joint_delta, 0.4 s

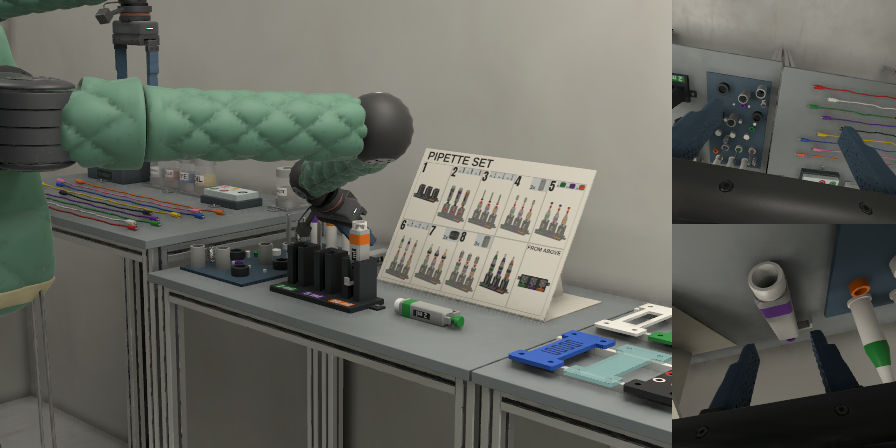R joints 88 22 -107 90 -140 59 86, 950 27 70, 71 5 -71, -7 100 0, 50. L joints 123 64 -101 127 113 -97 62, 569 297 412, 0 0 -100, 0 100 0, 110. Torso joints 707. Camera -619 -1731 591, 64 74 -20, 76 -65 0

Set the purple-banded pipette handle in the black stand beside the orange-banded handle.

R495499499498495499502500
